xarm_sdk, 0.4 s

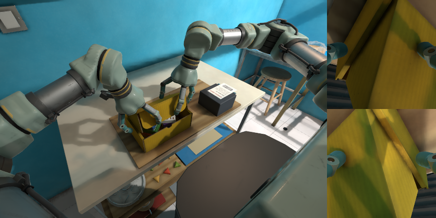R 467 -72 120, 4 31 -95, -90 -41 -17, 101, tips 0 -60 147, 50 29 146, -49 29 147. L 466 71 120, 5 -31 -95, 90 -39 17, 101, tips 0 59 147, 50 -29 147, -50 -29 147. Base. Camera 110 213 503, 62 -40 -67, -56 -83 -3
right.set_servo_cartesian([467.1, -71.8, 119.8, -169.8, 15.5, -62.9])
right.set_gripper_position(602)
right.move_thumb(0.0, -59.8, 146.5)
right.move_index(49.8, 29.0, 146.4)
right.move_middle(-49.4, 29.5, 146.6)
left.set_servo_cartesian([466.0, 70.7, 120.3, 169.7, 15.5, 63.9])
left.set_gripper_position(602)
left.move_thumb(0.0, 59.5, 146.8)
left.move_index(49.9, -28.7, 146.7)
left.move_middle(-49.8, -29.4, 146.7)
base.move(0.0, 0.0, 0.0)

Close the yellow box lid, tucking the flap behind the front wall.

right.set_servo_cartesian([459.3, -73.2, 108.3, -165.4, 13.2, -62.8])
right.set_gripper_position(514)
right.move_thumb(0.0, -56.6, 147.3)
right.move_index(49.9, 29.1, 146.3)
right.move_middle(-47.4, 26.5, 146.6)
left.set_servo_cartesian([458.3, 71.1, 108.7, 165.3, 13.2, 63.7])
left.set_gripper_position(514)
left.move_thumb(0.0, 57.1, 147.0)
left.move_index(49.6, -28.7, 146.6)
left.move_middle(-47.0, -27.7, 147.0)
